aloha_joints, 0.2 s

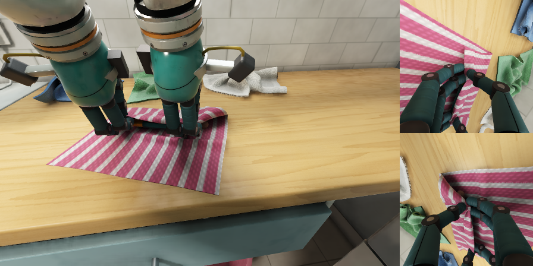R joints 86 35 -79 109 60 -94 -65, 447 -52 908, 38 -16 -91, -84 36 -41, 3, tips 0 -9 144, 12 8 145, -12 14 145. L joints 104 44 -105 114 -122 62 104, 481 69 908, 49 -2 -87, 87 -2 49, 0, tips 0 9 145, 12 -12 147, -12 -5 147. Torso joints 485. Base. Head -11 35. Camera 195 -17 1059, 80 -16 -57, -19 -98 0
[1.821, 0.766, -1.838, 1.993, -2.132, 1.077, 1.814, 0.00, 0.000, 0.009, 0.145, 0.012, -0.012, 0.147, -0.012, -0.005, 0.147, 1.493, 0.612, -1.374, 1.907, 1.044, -1.639, -1.132, 0.02, 0.000, -0.009, 0.144, 0.012, 0.008, 0.145, -0.012, 0.014, 0.145, 0.485, 0.000, 0.000, 0.000, -0.193, 0.609]

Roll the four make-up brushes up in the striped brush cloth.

[1.821, 0.766, -1.838, 1.993, -2.132, 1.077, 1.814, 0.00, 0.000, 0.009, 0.145, 0.012, -0.012, 0.147, -0.012, -0.003, 0.146, 1.493, 0.607, -1.378, 1.913, 1.040, -1.645, -1.120, 0.00, 0.000, -0.005, 0.143, 0.012, 0.005, 0.145, -0.012, 0.013, 0.145, 0.485, 0.000, 0.000, 0.000, -0.193, 0.609]
